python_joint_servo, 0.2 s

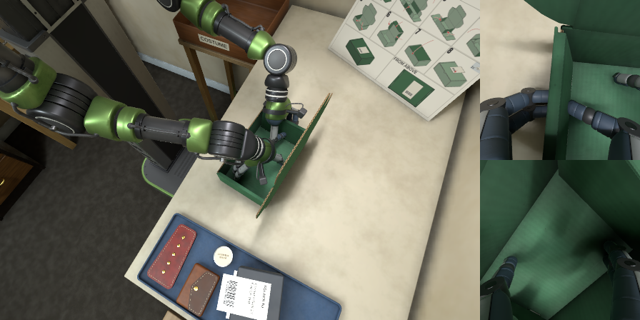R joints -19 4 80 18 -48 150, 511 -50 16, 1 -2 -100, -76 -65 1, 126, tips 0 -76 145, 12 74 147, -12 74 147. L joints -7 2 79 44 -66 71, 537 96 17, 37 -3 -93, -8 -100 0, 16, tips 0 16 124, 12 -17 128, -12 -17 128. Torso joints 782. Base. Camera 628 -261 706, -25 28 -93, 87 48 -9
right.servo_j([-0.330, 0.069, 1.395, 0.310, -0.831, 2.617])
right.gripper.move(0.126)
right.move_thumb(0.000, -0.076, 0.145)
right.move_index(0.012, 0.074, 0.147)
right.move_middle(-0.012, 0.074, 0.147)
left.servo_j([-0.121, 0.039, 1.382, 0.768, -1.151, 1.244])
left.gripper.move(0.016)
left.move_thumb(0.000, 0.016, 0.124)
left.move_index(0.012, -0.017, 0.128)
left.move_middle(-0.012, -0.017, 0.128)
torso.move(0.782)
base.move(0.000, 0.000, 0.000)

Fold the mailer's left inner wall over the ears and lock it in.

right.servo_j([-0.328, 0.056, 1.371, 0.342, -0.778, 2.587])
right.gripper.move(0.117)
right.move_thumb(0.000, -0.073, 0.146)
right.move_index(0.012, 0.071, 0.148)
right.move_middle(-0.012, 0.053, 0.152)
left.servo_j([-0.079, 0.038, 1.359, 0.858, -1.170, 1.146])
left.gripper.move(0.001)
left.move_thumb(0.000, 0.006, 0.122)
left.move_index(0.012, -0.004, 0.122)
left.move_middle(-0.012, -0.003, 0.121)
torso.move(0.781)
